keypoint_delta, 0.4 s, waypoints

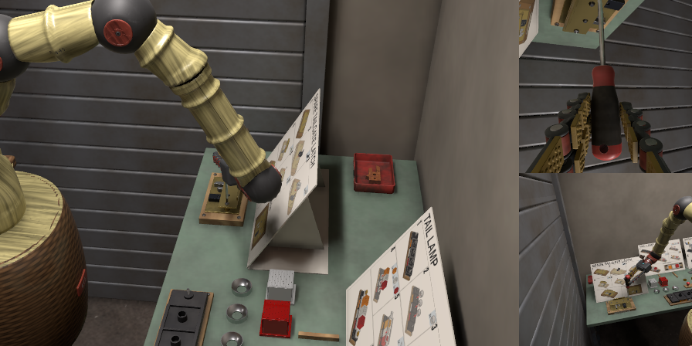R -80 871 1249, -30 37 88, -95 -1 -32, 32. Base. Camera 1078, 0 59 80, 100 0 0

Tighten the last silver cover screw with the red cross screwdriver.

R500504500470501489531501510 B500500500
